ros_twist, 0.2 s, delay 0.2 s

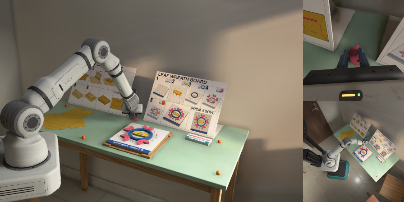R 599 496 808, 26 70 -67, 94 -34 1, 26. Camera 175 -1041 1488, 31 89 -35, 95 -31 4

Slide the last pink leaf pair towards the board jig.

twist: {linear: {x: -0.013, y: -0.026, z: -0.021}, angular: {x: 0.01, y: -0.02, z: 0.04}}
gripper: {position: 0.022}
